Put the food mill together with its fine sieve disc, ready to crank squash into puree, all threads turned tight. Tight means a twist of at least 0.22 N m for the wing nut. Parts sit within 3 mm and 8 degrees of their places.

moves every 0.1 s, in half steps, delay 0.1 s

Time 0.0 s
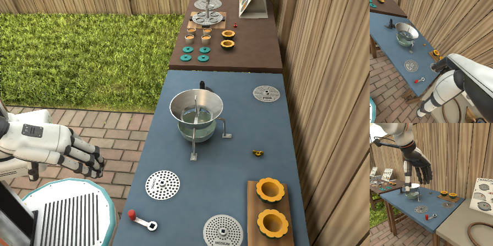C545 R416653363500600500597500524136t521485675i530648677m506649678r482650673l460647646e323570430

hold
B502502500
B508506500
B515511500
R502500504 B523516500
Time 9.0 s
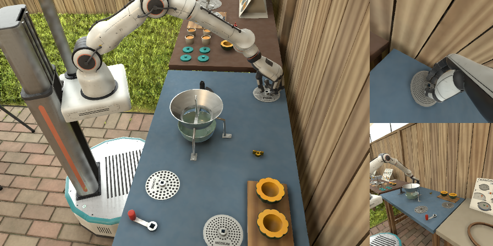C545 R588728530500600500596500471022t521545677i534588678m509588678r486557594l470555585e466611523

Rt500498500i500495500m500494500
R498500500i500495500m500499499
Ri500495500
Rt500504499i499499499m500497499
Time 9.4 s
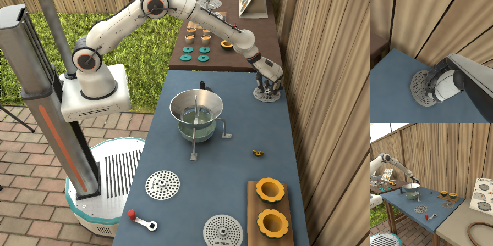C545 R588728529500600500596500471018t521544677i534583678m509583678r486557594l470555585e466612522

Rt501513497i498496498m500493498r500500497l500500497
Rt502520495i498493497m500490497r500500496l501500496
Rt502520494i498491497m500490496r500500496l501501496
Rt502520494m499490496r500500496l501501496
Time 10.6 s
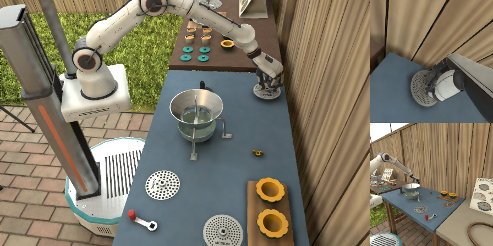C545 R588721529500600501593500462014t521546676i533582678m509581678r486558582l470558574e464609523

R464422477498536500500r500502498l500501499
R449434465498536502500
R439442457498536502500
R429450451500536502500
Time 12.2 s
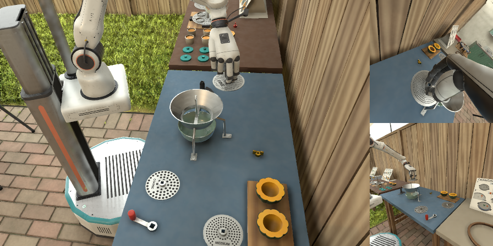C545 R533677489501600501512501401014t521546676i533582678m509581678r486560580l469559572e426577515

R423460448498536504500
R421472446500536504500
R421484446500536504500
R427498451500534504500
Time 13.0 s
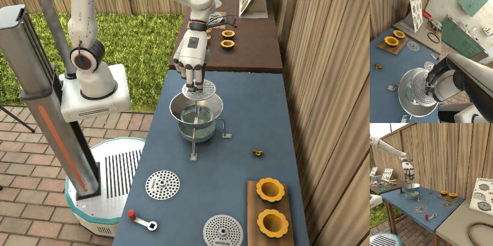C545 R504670467501600500465501406014t521546676i533582678m509581678r486560579l469559572e413572511

hold
R498498498498500502500
hold
R498500500
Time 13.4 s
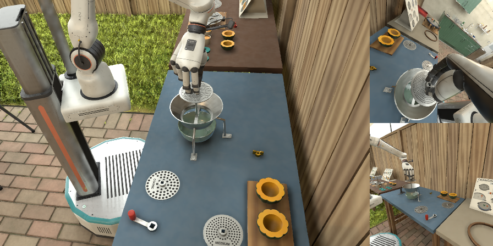C545 R502670466500600500462500408014t521546676i534581678m509581678r485561579l469559572e413572511

hold
hold
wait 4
R498510498500498500500
R498520498502498502500
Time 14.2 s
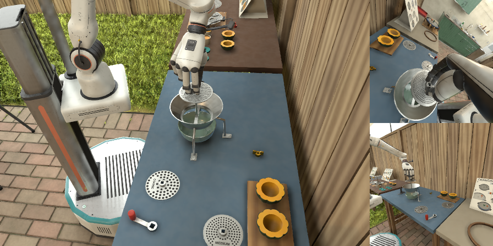C545 R502671466500600500462500408014t521546676i534581678m509581678r485561579l469559572e413572511

R498522498502498500500
R498520498
R498524500
R498534500t500519495m499488495r500501500
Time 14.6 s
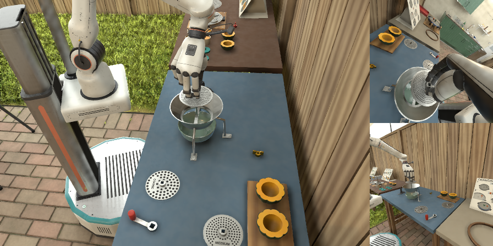C545 R502675466500600501463501407014t521546676i534581678m509581678r485561579l469559572e414573510

R500550500
R498564500
R498568500
R498562500
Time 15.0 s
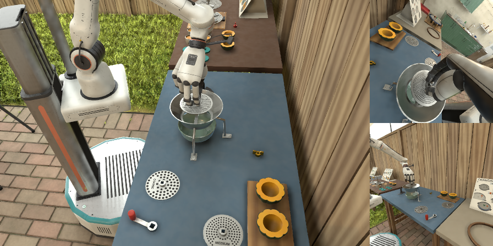C545 R502686466500600501463501407013t521546677i534581678m508581678r485561580l469559572e419574510

R498546500
R498532500500500500500
R498520500
R498518502
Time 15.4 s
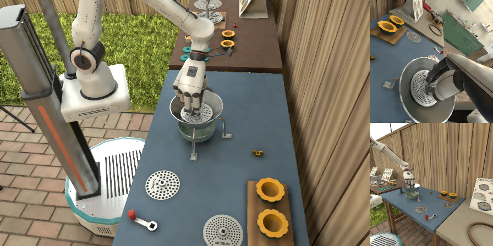C545 R502698465499600501463500407013t521546677i534581678m508581678r485561580l469559572e424576509

R498516502
R498516500
R498510500
hold
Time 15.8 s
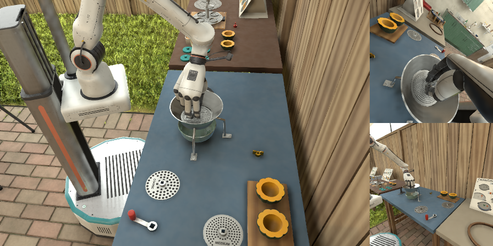C545 R502702466499600501463500407013t521546677i534581678m508581678r485561580l469559572e427577509

R498500500
hold
Rt500514496i499495499m500491496
Rt500505499i500498500m500497499
Rt500499500i500501500m500501500
Rt500499500m500501500
Rt500498500i500502500m500502500
Rt500498500i500503500m500502500
Rt500495500i500507500m500508500r500499502l500499502
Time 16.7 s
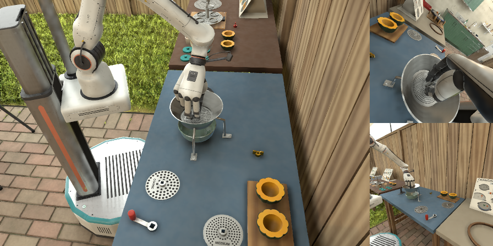C545 R502702466499600501463501407017t521544677i534583678m508583678r485561580l469559572e427577509

Rt500489500i500511500m500514500r500500505l500500504
Rt500489500m500511500r500497508l501497507
Rt500491500m501505500r500499505l502496506
Rr500496506l501498506
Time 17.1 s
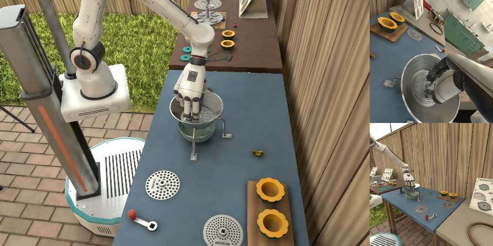C545 R502702466499600501463501407037t521536677i534593678m508595678r486560585l469558577e427577509

Ri499502500r500498505l501499504
R498496500t500503500
R498480500500498500500t500503500i499500500m500499499r500500504l501500502
R500458500500494500500t501509499i500496500m500496499r500501501l501500500
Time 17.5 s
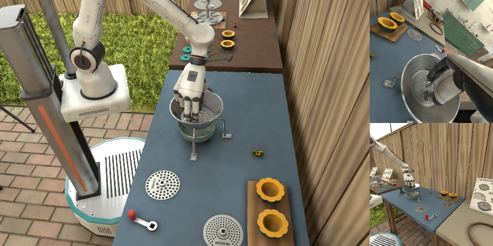C545 R502702466499600501463500407042t521532677i533596678m509596678r486557591l470555583e427577509

R500434500500492498500t501515497i500492499m500493498r500501497l501501497
R498414500500490498500t500502500i501500500m499500500r500500501l500500501
R498402502500488500500i500504500m500504501r500500502
R500400508500486500500
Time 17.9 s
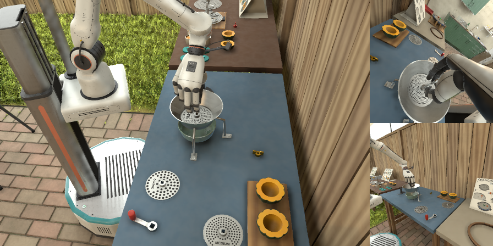C545 R502689466500600501468501405025t522544675i533590677m509591677r486557591l470556582e418574510

R505408528500482500500
R507424552500480500500t500501500i500498500m500498500
R510462576500480500500t500504499i500499500m500498499r500500499l501500499
R514500592500482502500t500501500m500498500r500499500l501500500
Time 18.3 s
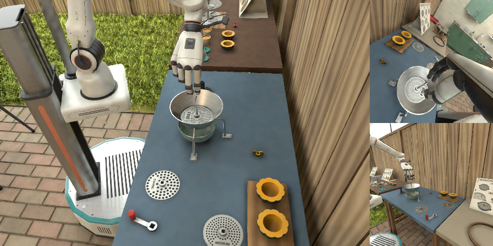C545 R502669472501600501481501402035t521539676i533595678m509595678r486557594l470555585e406571512

R516530596500484502500t500503500i500499500m500498500r500500499
R514546594500486500500t501509498i500496499m500496499r500501497l500501497
R512552592502486500500t500499500i500499500m500500501r500501500l500500501
R514550592504486500500m500501501r500500501l500500501
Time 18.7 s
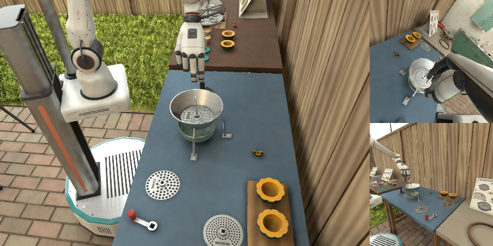C545 R505673491500600499493499400027t522543676i533593677m509592677r486557593l470556584e407571515

R514554592504486500500m500502501
R514556590502486500500t500498501
R512562584502488500500
R510568578504488498500
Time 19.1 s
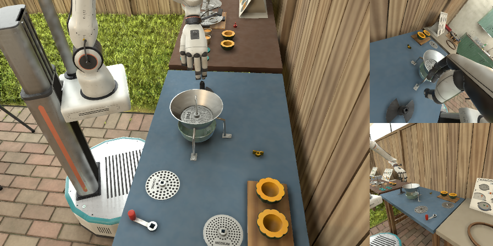C545 R507684511500600499503499400032t521540676i533593678m509593678r486557594l470556585e413573520

R507568566504488498500
R507564554502488500500
R505548536502490500500
R502532522
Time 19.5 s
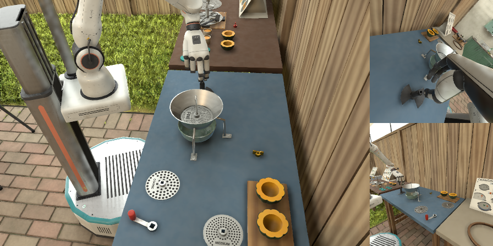C545 R509698526500600499512499401032t521540677i533593678m509593678r486557594l470556585e422576526

R500516510
hold
hold
hold
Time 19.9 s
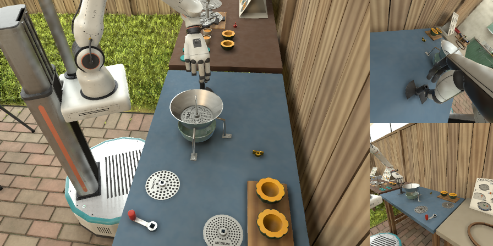C545 R510703529500600500514500401032t521540677i533593678m509593678r486557594l470556585e424577528

hold
hold
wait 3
R496518498
R496538498
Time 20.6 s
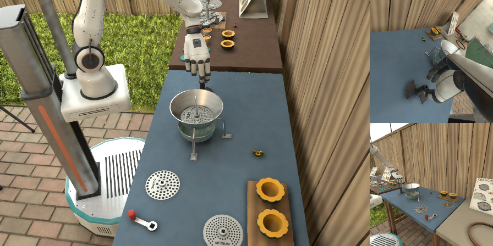C545 R510703529500600500514500401032t521540677i533593678m509593678r486557594l470556585e424577528

R496548498
R498544500t500503500i500499501m500496500
R498536500t500505500i500497501m500494500
R498526498t500505500i500495500m500494500
